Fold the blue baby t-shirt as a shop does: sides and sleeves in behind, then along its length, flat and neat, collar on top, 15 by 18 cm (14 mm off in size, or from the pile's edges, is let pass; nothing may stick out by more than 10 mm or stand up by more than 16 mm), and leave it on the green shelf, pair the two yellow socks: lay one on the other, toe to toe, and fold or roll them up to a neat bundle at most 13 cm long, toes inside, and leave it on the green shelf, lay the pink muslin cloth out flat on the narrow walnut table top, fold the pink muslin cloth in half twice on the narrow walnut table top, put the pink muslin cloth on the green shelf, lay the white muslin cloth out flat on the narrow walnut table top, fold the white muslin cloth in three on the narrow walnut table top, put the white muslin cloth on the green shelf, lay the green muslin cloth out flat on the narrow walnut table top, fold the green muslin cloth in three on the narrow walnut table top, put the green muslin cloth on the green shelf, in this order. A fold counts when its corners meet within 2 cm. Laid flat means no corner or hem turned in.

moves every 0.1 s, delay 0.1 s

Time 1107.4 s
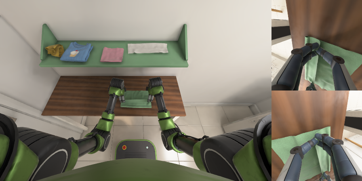C559 R528697344493594466496466406000t500497646i512503646m488506648e549654263 L471697341507594466496535594000t500505646i512497647m488497646e448655261

R501503501 L500503499
R501503501 L500503500
R501503501 L500503500
R500503500 L500503500
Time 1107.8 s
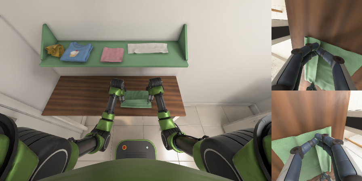C559 R528698344493594466496466406000t500497646i512503646m488506648e549654263 L471698341507594466496535594000t500505646i512497647m488497646e448655261

R500502500
hold
hold
hold
